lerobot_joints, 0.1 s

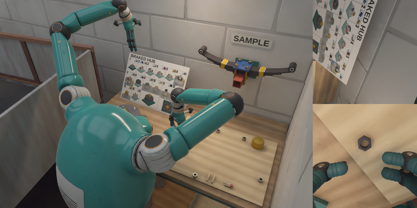R joints 104 42 -95 111 -85 68 15, 376 -44 72, 1 0 -100, -31 -95 0, 43, tips 0 -30 130, 12 29 131, -12 29 130. L joints 149 80 -118 88 -72 79 57, 517 355 439, 48 10 -87, 76 44 47, 126, tips 0 86 138, 12 -85 140, -12 -86 139. Torso joints 485. Base. Camera -404 -648 1010, 57 55 -61, 67 -74 -4
{"right_j1.pos": 103.8, "right_j2.pos": 42.2, "right_j3.pos": -95.4, "right_j4.pos": 110.9, "right_j5.pos": -84.7, "right_j6.pos": 68.4, "right_j7.pos": 15.5, "right_grip.pos": 34, "right_thumb_x.pos": 0.0, "right_thumb_y.pos": -30.5, "right_thumb_z.pos": 129.7, "right_index_x.pos": 11.5, "right_index_y.pos": 29.3, "right_index_z.pos": 130.7, "right_middle_x.pos": -11.5, "right_middle_y.pos": 29.1, "right_middle_z.pos": 130.4, "left_j1.pos": 148.9, "left_j2.pos": 80.4, "left_j3.pos": -118.1, "left_j4.pos": 88.4, "left_j5.pos": -72.1, "left_j6.pos": 79.4, "left_j7.pos": 57.2, "left_grip.pos": 100, "left_thumb_x.pos": 0.0, "left_thumb_y.pos": 86.4, "left_thumb_z.pos": 138.4, "left_index_x.pos": 11.5, "left_index_y.pos": -85.0, "left_index_z.pos": 139.7, "left_middle_x.pos": -11.5, "left_middle_y.pos": -85.7, "left_middle_z.pos": 139.5, "t1.pos": 485.4, "forward.pos": 0.0, "left.pos": 0.0, "turn_left.pos": 0.0}

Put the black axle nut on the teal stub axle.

{"right_j1.pos": 103.6, "right_j2.pos": 42.5, "right_j3.pos": -95.5, "right_j4.pos": 110.9, "right_j5.pos": -84.8, "right_j6.pos": 68.5, "right_j7.pos": 15.2, "right_grip.pos": 34, "right_thumb_x.pos": 0.0, "right_thumb_y.pos": -30.7, "right_thumb_z.pos": 129.6, "right_index_x.pos": 11.5, "right_index_y.pos": 28.7, "right_index_z.pos": 130.7, "right_middle_x.pos": -11.5, "right_middle_y.pos": 29.2, "right_middle_z.pos": 130.3, "left_j1.pos": 148.9, "left_j2.pos": 80.4, "left_j3.pos": -118.1, "left_j4.pos": 88.4, "left_j5.pos": -72.1, "left_j6.pos": 79.5, "left_j7.pos": 57.2, "left_grip.pos": 100, "left_thumb_x.pos": 0.0, "left_thumb_y.pos": 86.9, "left_thumb_z.pos": 138.7, "left_index_x.pos": 11.5, "left_index_y.pos": -84.4, "left_index_z.pos": 140.4, "left_middle_x.pos": -11.5, "left_middle_y.pos": -85.9, "left_middle_z.pos": 139.6, "t1.pos": 485.4, "forward.pos": 0.0, "left.pos": 0.0, "turn_left.pos": 0.0}
